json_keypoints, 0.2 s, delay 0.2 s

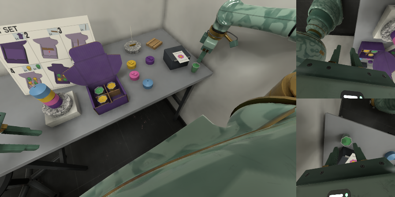R 413 -545 106, 12 4 -99, -44 90 -1, 46. L 357 192 175, -14 -49 -86, 96 -28 1, 30. Base. Camera 122 -37 518, 45 -28 -85, -53 -85 0
{"right": {"points": [398.5, -550.4, 224.6, 427.3, -574.7, 106.0, 398.1, -515.9, 105.1]}, "left": {"points": [373.4, 250.5, 278.1, 381.0, 185.0, 174.7, 333.0, 199.2, 174.3]}, "base": [0.0, 0.0, 0.000]}

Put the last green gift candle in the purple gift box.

{"right": {"points": [406.7, -541.7, 176.1, 439.0, -574.8, 57.8, 401.8, -500.0, 56.2]}, "left": {"points": [373.6, 250.6, 277.9, 381.1, 185.1, 174.6, 333.2, 199.3, 174.2]}}
